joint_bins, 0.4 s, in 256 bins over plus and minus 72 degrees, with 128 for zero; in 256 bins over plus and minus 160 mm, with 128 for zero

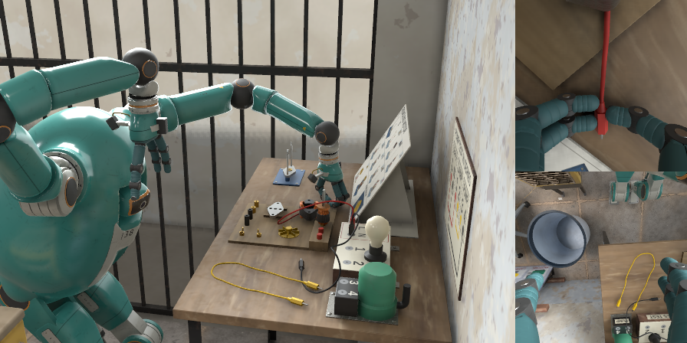R joints 28 135 40 121 -34 93 147, 297 -224 307, 0 0 -100, 0 100 0, 126, tips 0 -75 146, 12 74 147, -12 74 147. L joints 110 73 -97 74 -81 69 163, 618 386 1, 9 6 -99, -75 66 -2, 7, tips 0 13 129, 12 -10 130, -12 -11 130. Torso joints 383. Base. Camera 777 -1304 778, -21 91 -37, 98 22 -1

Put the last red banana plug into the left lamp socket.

128 128 128 128 128 128 128 255 128 128 128 128 128 128 128 128 128 132 130 130 129 129 133 128 0 128 128 128 128 129 128 128 129 128 128 128 128 128
